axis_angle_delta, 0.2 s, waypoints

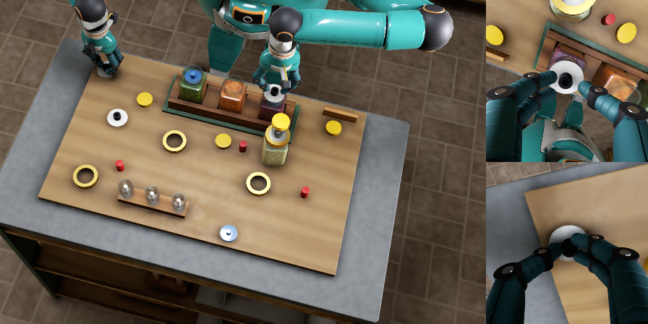R 354 -333 44, 0 0 -100, 15 99 0, 10, tips 0 -14 145, 12 13 147, -12 15 147. L 377 123 178, 0 1 -100, 34 -94 -1, 24, tips 0 22 146, 12 -19 146, -12 -20 147. Base. Camera 1229 186 1479, -44 -6 -90, -25 97 6

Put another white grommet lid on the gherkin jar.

right position: 0.3 3.2 4.9; rotation: 0.47 0.27 -0.84 0.6; gripper: 0.0; thumb: 0.0 0.3 -0.1; index: 0.0 -0.2 -0.1; middle: 0.0 -0.3 0.0
left position: 6.2 -0.5 6.3; thumb: 0.0 -0.1 0.0; index: 0.0 0.0 0.0; middle: 0.0 0.0 0.0
base: -0.1 0.0 0.0
